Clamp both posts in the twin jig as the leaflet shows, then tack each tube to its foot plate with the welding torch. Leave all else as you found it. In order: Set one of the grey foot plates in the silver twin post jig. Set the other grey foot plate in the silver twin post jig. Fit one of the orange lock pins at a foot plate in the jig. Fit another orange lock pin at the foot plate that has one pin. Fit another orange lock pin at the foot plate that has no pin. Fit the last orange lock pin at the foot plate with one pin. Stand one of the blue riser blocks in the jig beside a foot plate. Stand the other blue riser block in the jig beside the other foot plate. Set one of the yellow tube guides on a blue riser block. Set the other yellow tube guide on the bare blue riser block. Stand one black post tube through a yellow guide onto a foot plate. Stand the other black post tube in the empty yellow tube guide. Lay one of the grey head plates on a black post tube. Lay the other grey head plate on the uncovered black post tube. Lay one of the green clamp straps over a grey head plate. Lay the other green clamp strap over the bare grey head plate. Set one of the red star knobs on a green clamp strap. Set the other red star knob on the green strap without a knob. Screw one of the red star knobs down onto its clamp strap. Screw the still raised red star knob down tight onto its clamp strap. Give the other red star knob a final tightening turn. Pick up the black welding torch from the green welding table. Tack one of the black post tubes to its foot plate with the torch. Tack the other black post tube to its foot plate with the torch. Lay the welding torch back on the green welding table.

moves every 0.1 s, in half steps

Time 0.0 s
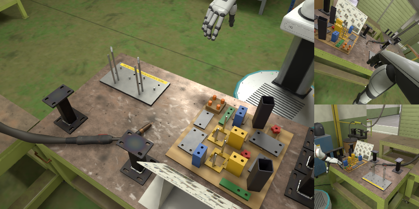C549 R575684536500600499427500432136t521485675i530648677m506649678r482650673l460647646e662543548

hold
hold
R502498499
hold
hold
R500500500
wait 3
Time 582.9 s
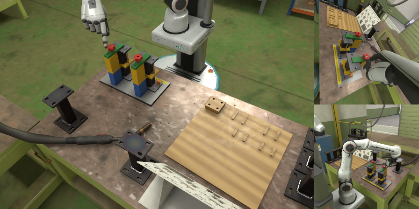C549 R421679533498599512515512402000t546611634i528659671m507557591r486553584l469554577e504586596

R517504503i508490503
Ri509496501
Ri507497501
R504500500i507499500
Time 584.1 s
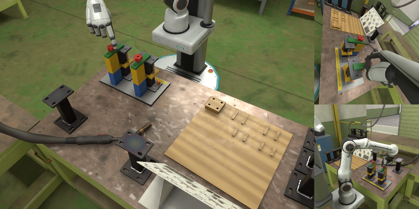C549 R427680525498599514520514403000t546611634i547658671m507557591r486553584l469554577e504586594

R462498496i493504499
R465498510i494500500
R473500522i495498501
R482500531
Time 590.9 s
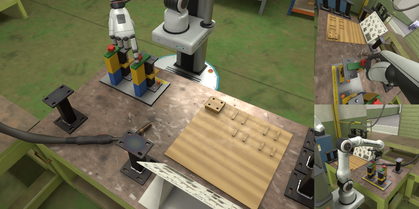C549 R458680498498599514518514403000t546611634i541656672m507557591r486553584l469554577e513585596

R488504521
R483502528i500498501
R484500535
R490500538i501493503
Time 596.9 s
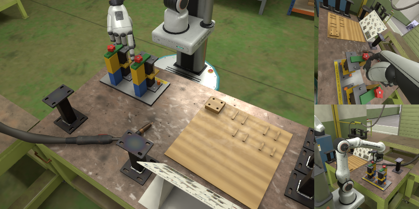C549 R454681507498599513516513402000t546611634i533663669m507557591r486553584l469554577e517585600

R538502515i508491503
R545504500i511495502
R539502485i510501500
R524500472i506502499
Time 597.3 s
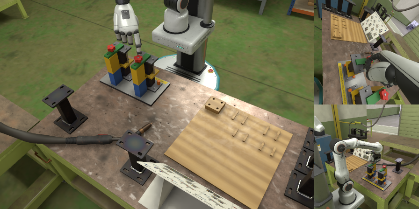C549 R462681509497599513517513402000t546611634i540643676m507557591r486553584l469554577e520585604

R512498465i504505498
R497500466i501508498
R482498469i502512497
R471498477i498514496
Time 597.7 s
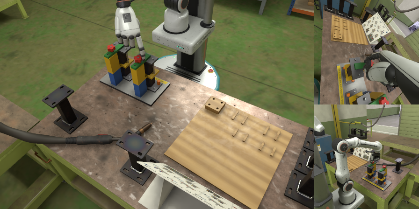C549 R463681503498599514520514403000t546611634i548642676m507557591r486553584l469554577e517585600

R462498485i494514496
R458498496i490517495
R454496507i486518495
R458494518i482517494
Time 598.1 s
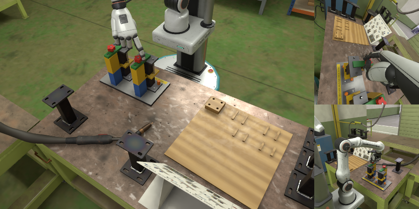C549 R459682503498599514525514404000t546611634i558655671m507557591r486553584l469554577e513585596

R465494524i478512496
R477492525i474508498
R488488526i471499503
R501488520i472493506
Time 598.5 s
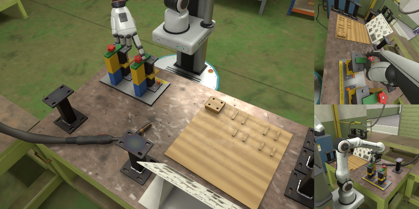C549 R459683508496599515526515405000t546611634i555675661m507557591r486553584l469554577e516585599

R508488512i474488508
R512490501i479485509
R511490490i480482509
R506492479i484482508
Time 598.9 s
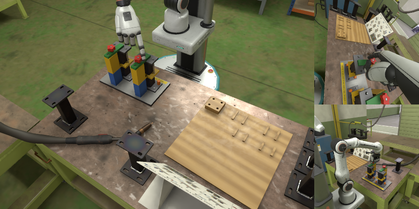C549 R464682508496599515523515404000t546611634i539670666m507557591r486553584l469554577e519585602

R498494472i487483507
R486496471i488486505
R472498471i489488504
R458500478i490493502
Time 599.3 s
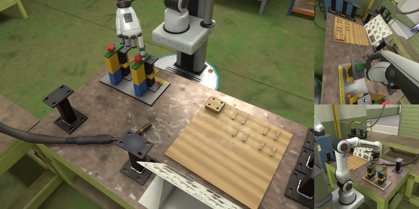C549 R465681502498599514524514404000t546611634i538649675m507557591r486553584l469554577e516585599

R451500486i490497500
R456500493i487502499
Ri485501500
Ri484502499
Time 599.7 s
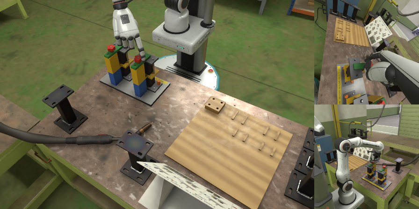C549 R462682501499599513527513405000t546611634i546649674m507557591r486553584l469554577e514585596

R471498494i480503499
Ri479503499
R471492487i478504499
R470486479i477504498
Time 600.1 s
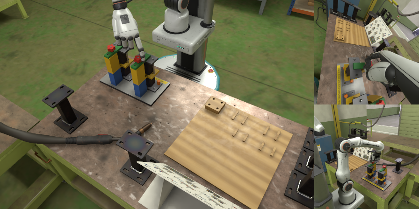C549 R462681501498599513527513405000t546611634i547653673m507557591r486553584l469554577e513585596

R472474478i476503498
R477464489i481498500
R496468500i507499501
R501474502i515500501
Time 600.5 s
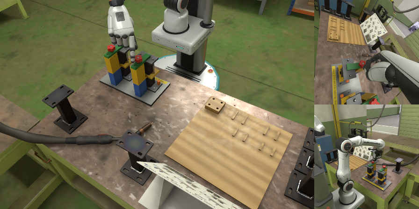C549 R457676498498599513520513403000t546611634i525656672m507557591r486553584l469554577e513585596

R500486500i515500500
R500494500i508500500
Ri504500500
hold
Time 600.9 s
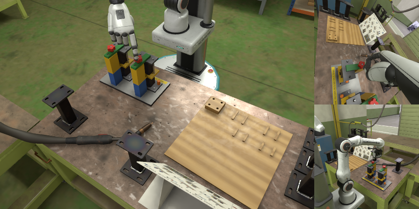C549 R458674497498599513518513403000t546611634i540656672m507557591r486553584l469554577e514585597

hold
Rt500497504i499499500m500500501
Rt498476524i496498502m500498520r500500506l501499502
Rt489429545i492495504m500518561r499501545l503492521
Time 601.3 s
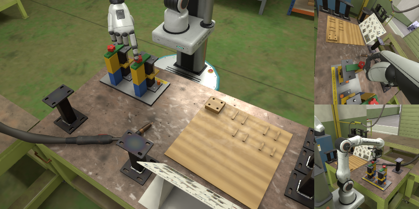C549 R458674497498599513518513403000t546609637i540655672m507557592r486553584l469554577e514585597

Rt480394537i491490505m499566580r497533580l499511561
Rt480402515i493494502m499581560r493581579l491559573
Rt485442498i497498501m499563524r497594541l488593545
Rt493475495m499530502l494579506
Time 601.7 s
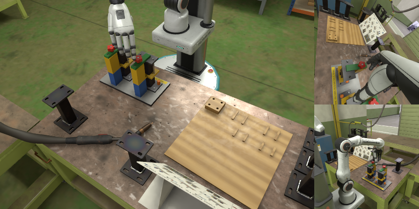C549 R458674497498599513518513403126t524492677i530648677m506632678r480624676l462606656e514585596

Rm499518500r502525497l500532494
Rr501507498l502510496
Rm500506500l500505498
Rl499507497
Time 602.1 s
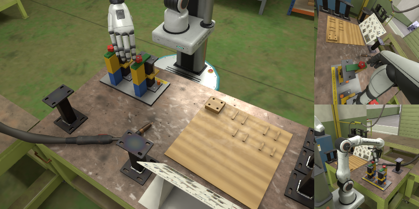C549 R458674497498599513518513403136t521484675i530649677m505649678r482650673l461643648e514585597

Rl499504498
hold
hold
hold
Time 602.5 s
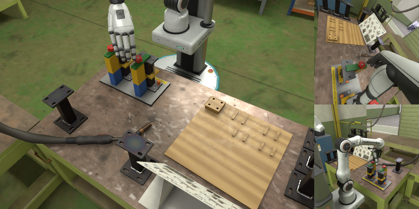C549 R458674497498599513518513403136t521484675i530649677m506649678r482650672l460647646e514585597

hold
hold
hold
hold
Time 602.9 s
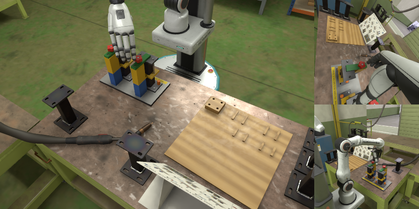C549 R458674497498599513518513403136t521484675i530649677m506649678r482650672l460647646e514585597

hold
R501494497499498498500t500510501i500491501m500494500r500494500l500496502
R504490494497496499500t500516501i500485501m500489500r500488500l500492504
R505490491497494499500t500515501i500486501m500488500r500488500l500492504
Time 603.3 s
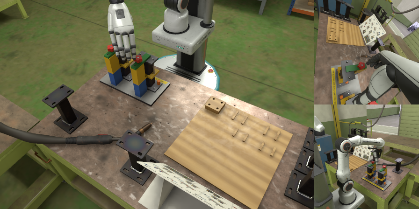C549 R458673496498599512520512403126t522494676i530639678m506643678r482643672l460643648e513585596

R505490491497494499500t500513500i500488500m500488500r500488500
R505490488495494498500t500513500i500488500m500488500r500487500l500497502
R509486487495492498500t500513500i500489500m500488500r500488500l500497502
R508484485496492497500t500513500i500488500m500488500r500488500l501495502
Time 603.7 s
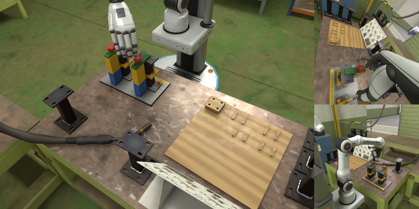C549 R460671494498600509525509404093t522511676i530623678m506627678r483627672l460637651e513585595

R507484483496490495500t500511500i500488500m500488500r500488500l501491503
R510488484494490496500t500510500i500488500m500488500r500488500l500489503
R511490486495490498500t500509500i500488500m500488500r500488500l499489501
R514494487496488500500t500508500i500495500m500488500r500488500l499493499
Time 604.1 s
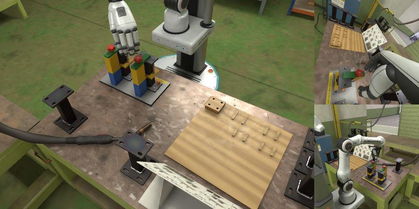C549 R462668490500600506532506406065t522524677i530608678m506612678r483611672l461620657e511586593

R511498486496488500500t500506500i500495500m500495500r500495500
R510500488496490500500t500501500i500497500m500495500r500496500l500493499
R509502491495490498500t500502500l500490500
R508506494495492498500t500505499i500496499
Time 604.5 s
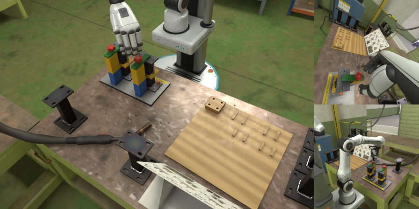C549 R464668487499600503541503409053t522529677i530603678m506604678r483604672l461610655e510586592

R507512496496494497500t500501500i500499500l500499500
R508514498496494497500t500504500i500497500m500498500l500499500
R505512497497496499500t500498500i500502500m500499500
R502510499497498499500t500499500m499500500
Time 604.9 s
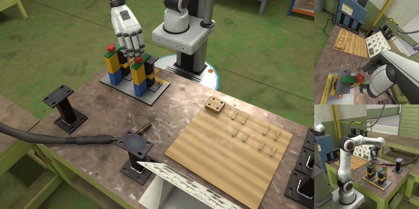C549 R466671485500600500544500410047t522532676i530600678m506602678r483604672l461607655e509586591

R501510502i500502500m500501500
R499510503
R501510502
hold
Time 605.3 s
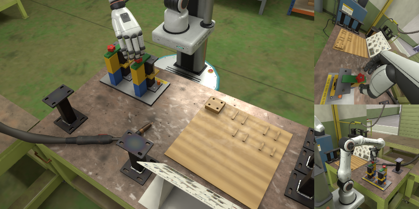C549 R466674485501600500545499411050t522531676i530603678m506603678r483604672l461607655e509586590

R501500502
hold
hold
hold
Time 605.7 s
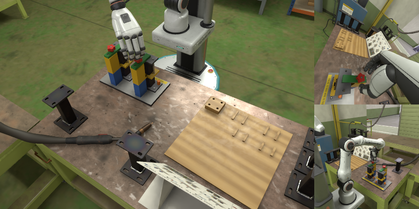C549 R466674485501600500545499411050t522531676i530603678m506603678r483604672l461607655e509586590

hold
hold
hold
hold
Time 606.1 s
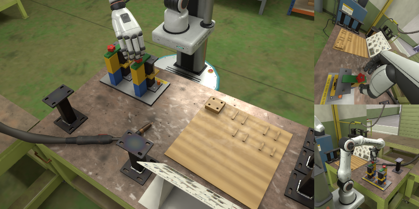C549 R466674485501600500545499411050t522531676i530603678m506603678r483604672l461607655e509586590

R501500502500506500500
R503502501500514500500
R504504500501520502500
R506508499499526503500
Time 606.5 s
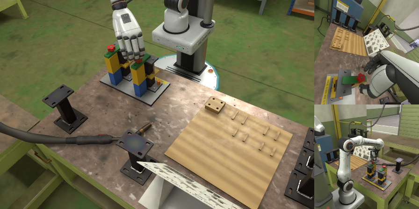C549 R466675485501600500536500407050t522531676i530603678m506603678r483604672l461607655e511586592

R506508499498530501500
R507508501498534501500
R506506499499536503500
R508508498501534502500
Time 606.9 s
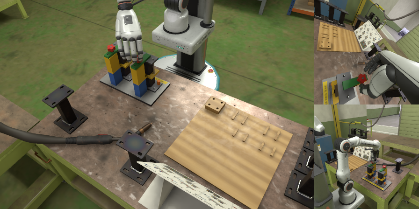C549 R467677485500600500515500401050t522531676i530602678m506603678r483604672l461607655e515585598

R506512499501528502500
R506516499498522501500
R503520501498512501500
R501524502
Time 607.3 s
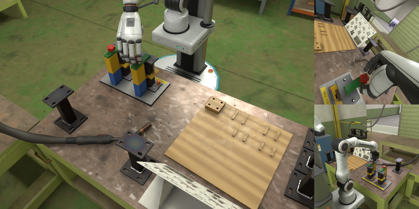C549 R469680484500600500495500400050t522531676i530602678m506603678r483604672l461607655e517585600

R501516502
hold
hold
hold
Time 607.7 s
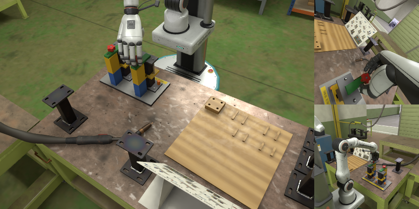C549 R469683484500600500495500400050t522531676i530602678m506603678r483604672l461607655e517585600

Rt500502500i500498500m500497500r500498500l500497500
Rt500508500i500492500m500492500r500492500l500492500
Rt500511500i500489500m500488500r500488500l500488500
Rt500510500i500488500m500488500r500488500l500488500
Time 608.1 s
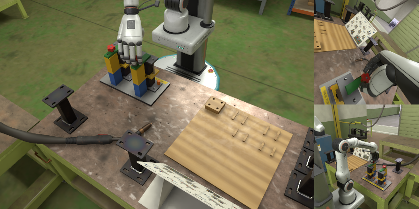C549 R469683484500600500495500400036t522538676i530595678m506595678r483596673l461599655e517585600

Rt500510500i500488500m500488500r500488500l500488500
Rt500504499i500498499m500499499r500496500l500496500
Rt502520494i499493497m500496497
Rt503535487i499485494m500492495
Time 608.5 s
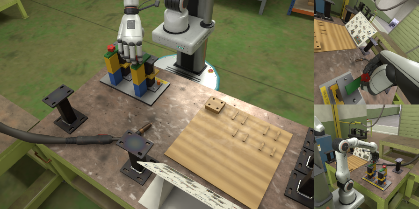C549 R469683484500600500495500400028t522541676i530590678m506591678r483587673l461590655e517585600

R498498501500502500500t503529489i499487495m500492496
Ri499486495m501491496
Rt503531488i499484494m501490496
Rt503535487i499482494m501489496
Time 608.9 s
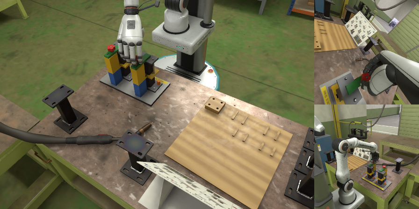C549 R469683485500600500495500400026t522543675i530589677m506591677r483588673l461591655e517585600

R500496500500502500500
R499496498500516500500t503537486i499480494m500486496r500497500l500497500
R499496498500530500500t504537486
R499496498501536502500
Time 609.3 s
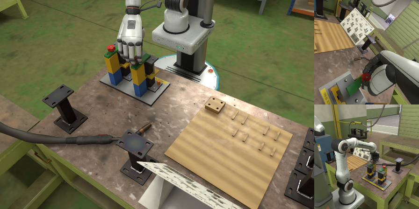C549 R469683484501600500484501401026t519543675i531588677m506592678r483586673l460588655e518585601

R497498499499538503500
R497498499499538503500
R497498499500538500500t511538486i498483494m501484494
R496498500500538500500
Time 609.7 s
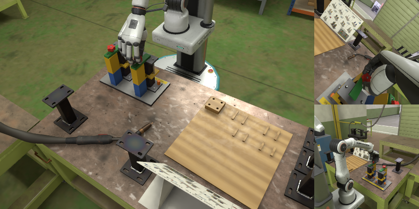C549 R469683484500600500458500409025t513543675i531586677m505593679r483585673l461588655e519585604

R496496502501538502500t516538485m501483493
R496496502503540501500
R496498502503540501500t518538486m500482493
R496496502503540501500
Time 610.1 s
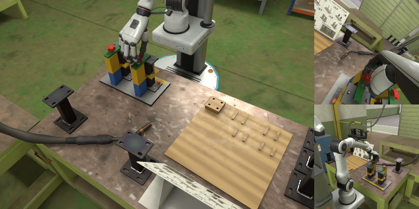C549 R469683484500600500435500424025t512544675i532586677m506594679r483585673l461588655e519585604

R496496502503540501500t520538486
R496496502501540502500t522538485
R495496503501542502500
R495496503502542499500t524538485
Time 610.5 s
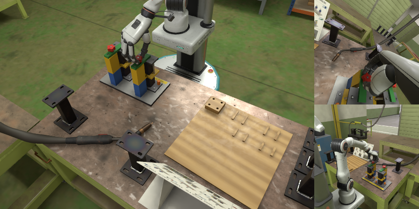C549 R469683483500600499417499444024t511544675i532586677m505593679r483585673l461588655e518585600

R495496504502540499500
R495496504503528501500t525538485i496484494
hold
Rt527539485m501481493
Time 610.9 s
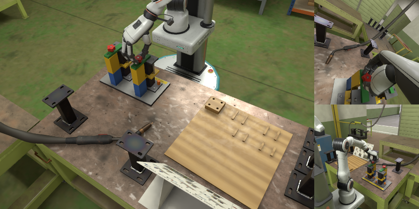C549 R469683483499600500409499458024t511544675i532586677m505594679r483585673l461588655e517585597

hold
Rt518532490i498487495m501485494
R496496506502500499500t509512497i499495498m500494498
R496496506502494499500t500499500i500501500m500501500
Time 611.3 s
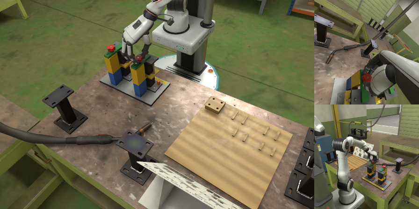C549 R469683483500600500410500456025t511544675i532586677m505594679r483585673l461588655e517585597

R496496506500488500500t500499500r500502500l500502500
R497496508500488500500t500499500i499502500m500502500r500503500l500503500
R497496508500492500500t500499500i499503500m500502500r500503500l500503500
Rt501495500i499505500m500505500r500506500l500506500
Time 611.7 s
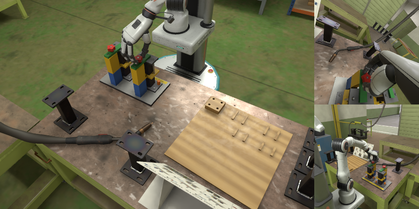C549 R469682483499600500414499449030t511541675i532589677m504596679r483588673l460590655e518585599

Rt506488500i499512500m501508499r500513500l501513500
Rt508491501i498514500m501505499r500513500l500513500
R499500503t507495501i498510500m501501499l500509500
Rt504500501i499502501
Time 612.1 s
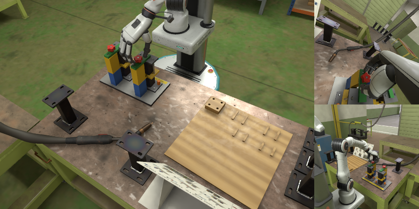C549 R469682484499600500414499449051t519531676i530603677m505603678r483601673l461604655e518585599

Ri500498501
R501502502
Rt501500500
Rt501500500
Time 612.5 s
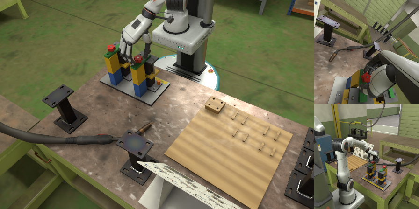C549 R469683484499600500414500449049t520532676i530601678m506602678r483602673l461605655e518585599

hold
hold
hold
hold
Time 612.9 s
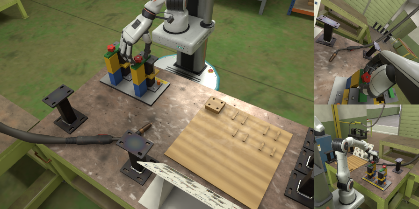C549 R469683484499600500414500449049t521532676i530601678m506602678r483602673l461605655e518585599

hold
hold
hold
hold
